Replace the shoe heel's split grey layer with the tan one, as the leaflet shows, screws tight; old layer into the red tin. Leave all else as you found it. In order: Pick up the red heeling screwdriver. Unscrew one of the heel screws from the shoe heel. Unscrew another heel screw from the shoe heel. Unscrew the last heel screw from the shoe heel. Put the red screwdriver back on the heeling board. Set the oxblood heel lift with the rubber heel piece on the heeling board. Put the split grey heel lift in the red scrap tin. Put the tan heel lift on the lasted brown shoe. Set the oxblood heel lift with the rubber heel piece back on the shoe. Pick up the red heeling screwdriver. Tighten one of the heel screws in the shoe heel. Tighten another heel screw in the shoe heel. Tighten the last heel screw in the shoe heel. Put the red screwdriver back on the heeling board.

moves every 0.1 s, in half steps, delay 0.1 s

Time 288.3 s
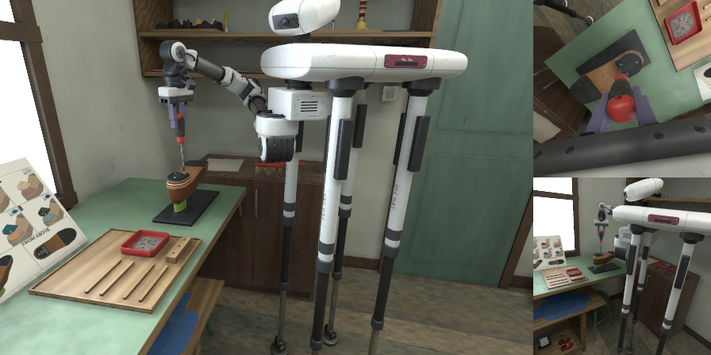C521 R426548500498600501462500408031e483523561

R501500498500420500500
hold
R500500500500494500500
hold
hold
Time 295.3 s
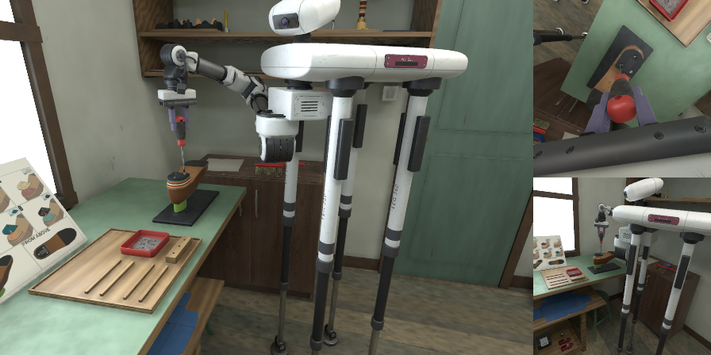C521 R426550500498600503415500448031e486520561

R502504501500630500500e496504500
R502504501500630500500e497504501
R502504501500630500500e497504501
R502504501502630501500e499504502
R503504499502630501500e499504502
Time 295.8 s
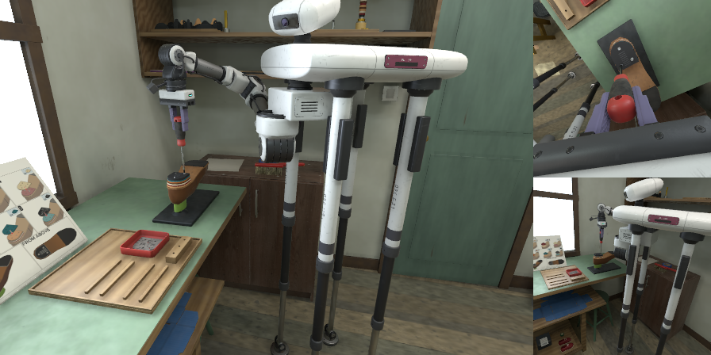C521 R427550500502600502416500554031e485521561

R503504499502630501500e501506503
R501504498502630501500e504506506
R500504500500630500500e505504504
R500504500500630500500e510498502
R501504498502630501500e511496500
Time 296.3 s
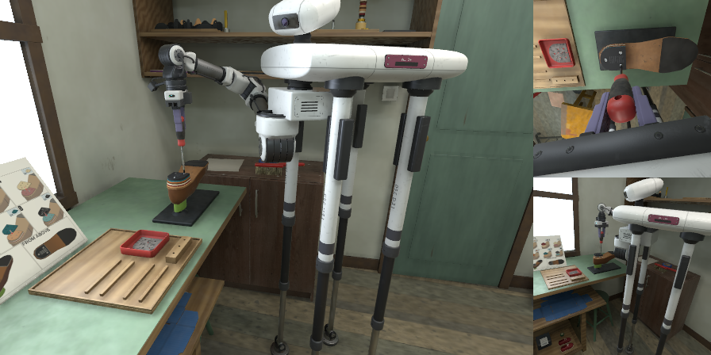C521 R427551500503600499512500599031e485521562

R499504497502630501500e508498501
R499504497503630499500e505500502
R498502499500630500500e504502502
R498498499502614501500e498508504
R500492500500532500500e477530507
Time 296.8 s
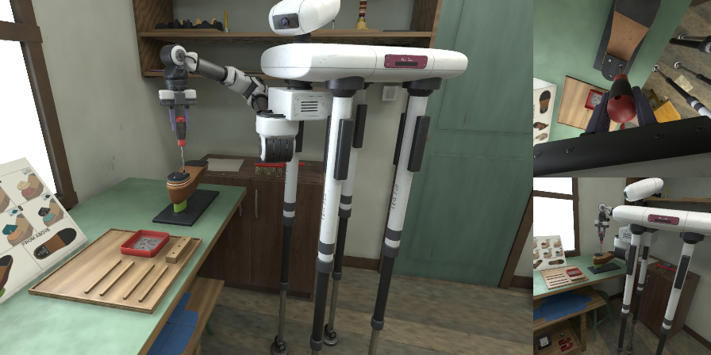C521 R427551499501600497594500533031e487521562

R502486501501438498500e471524502
R501488503501384498500e484504497
R501494503500372500500e496490494
R499498502500372500500e498490495
R499500502500372500500e497494497
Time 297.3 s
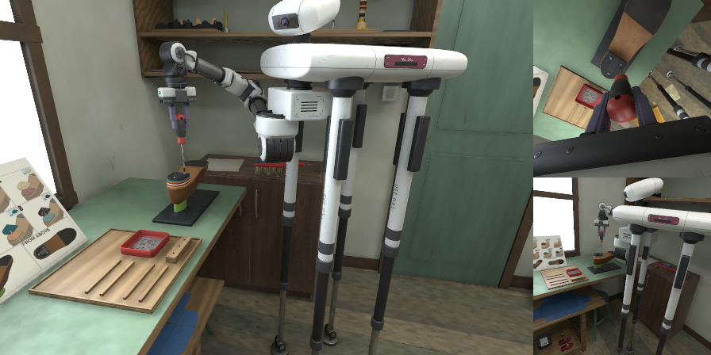C521 R427549500502600498574500568031e483524562

R499500502500372500500e496498498
R499500502498372499500e495500498
R499500502498372499500e502492496
R497500501498372499500e502490496
R497498501500370500500e501494498
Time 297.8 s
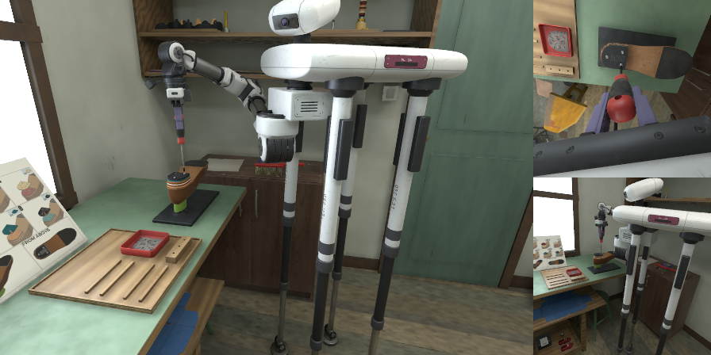C521 R427549500503600501472500596031e483523561

R498498499500370500500e496500498
R498500499500372500500e501498498
R498500499499372497500e503496499
R498500499499372497500e504496500
R498500499498370499500e504500502
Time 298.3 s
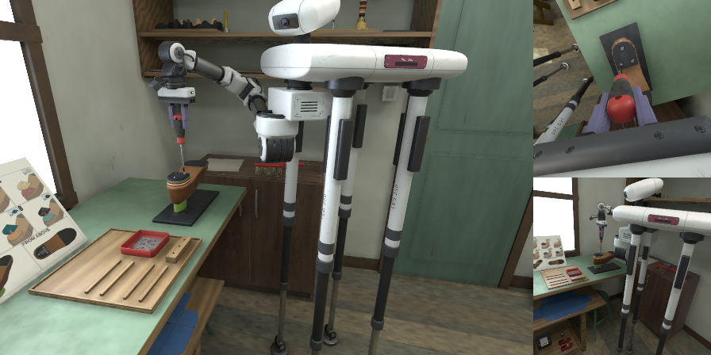C521 R426549500501600503401500517031e483522561

R499500497500370500500e505502502
R499498497500372500500e503504503
R499498497500372500500e501506503
R501500498498372499500e500510504
R501502498499370497500e500510504
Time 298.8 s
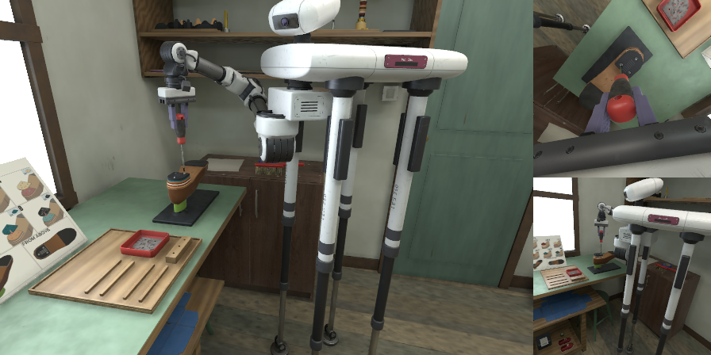C521 R426548500497600502442500419031e483523562

R501500498499380497500e498508504
R501498498500420500500e499504502
hold
hold
R500500500500500500500
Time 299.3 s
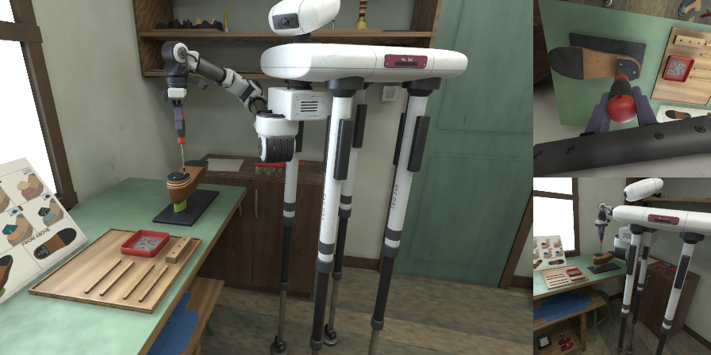C521 R426548499497600499518500402031e483525562

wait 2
R501504498
R501508498
R500512500
R500514500500508500500
R499512502500548500500
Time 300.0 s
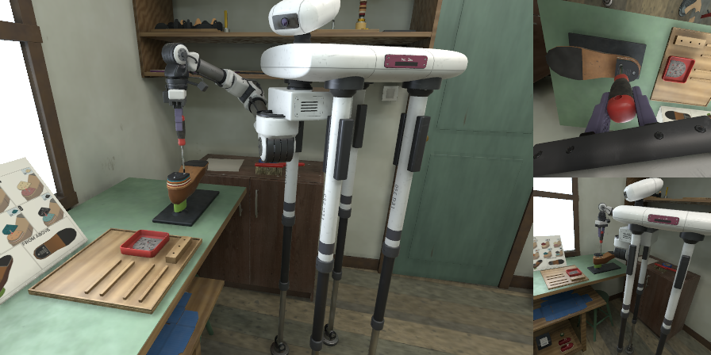C521 R426550499497600499518500402031e483525563

R499506502500594500500e520472494
R499506502500624500500e510482493
R499506502500630500500e497496497
R499506502500630500500e492502499
R499506502500630500500e494500499
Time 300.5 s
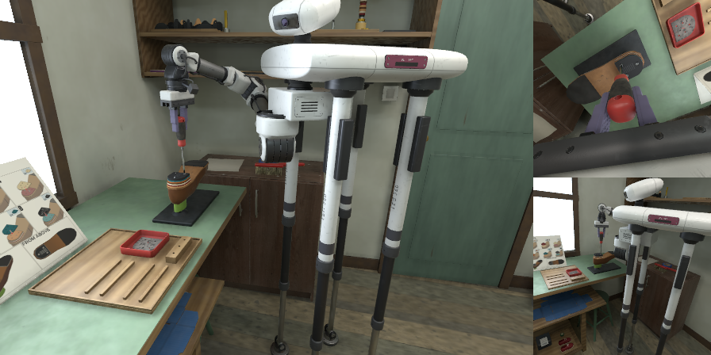C521 R426551500497600502446500416031e486521562

R499506502500630500500e494502499
R502506501500630500500e496504500
R502506501500630500500e497504501
R502506501499630502500e499506502
R502506501500630500500e498506504
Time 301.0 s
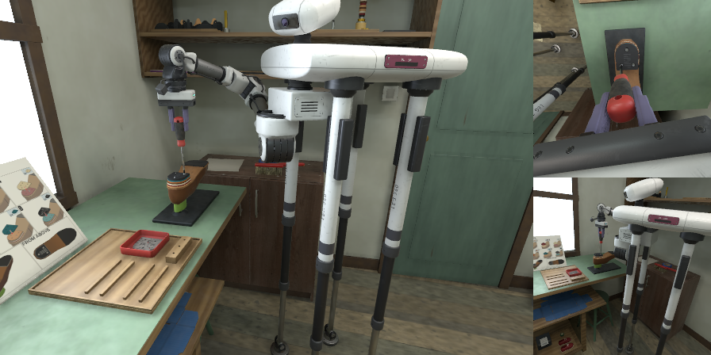C521 R426551500500600504401500512031e484521561

R502506501500630500500e504500502
R500506500500630500500e505500502
R501506498499630502500e505504502
R501506498499630502500e505508504
R501506498500630500500e505506504
